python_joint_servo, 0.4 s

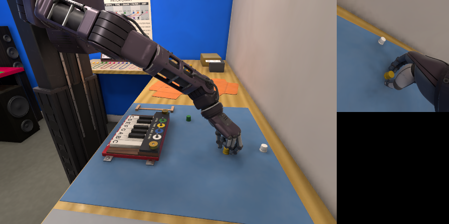R joints 78 14 -122 57 52 -44 90, 641 -96 20, 0 0 -100, 97 -26 0, 25, tips 12 20 105, 20 58 106, 5 58 105, -8 34 56, -18 33 50. Torso joints 711. Base. Camera 657 -571 374, -36 81 -46, 92 39 -2
arm.servo_j([1.369, 0.238, -2.125, 0.996, 0.911, -0.776, 1.575])
arm.gripper.move(0.025)
arm.move_thumb(0.012, 0.020, 0.105)
arm.move_index(0.020, 0.058, 0.106)
arm.move_middle(0.005, 0.058, 0.105)
arm.move_ring(-0.008, 0.034, 0.056)
arm.move_little(-0.018, 0.033, 0.050)
torso.move(0.711)
base.move(0.000, 0.000, 0.000)

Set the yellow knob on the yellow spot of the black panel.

arm.servo_j([1.365, 0.234, -2.124, 0.984, 0.916, -0.772, 1.568])
arm.gripper.move(0.012)
arm.move_thumb(0.012, 0.026, 0.105)
arm.move_index(0.020, 0.050, 0.106)
arm.move_middle(0.005, 0.051, 0.106)
arm.move_little(-0.018, 0.033, 0.051)
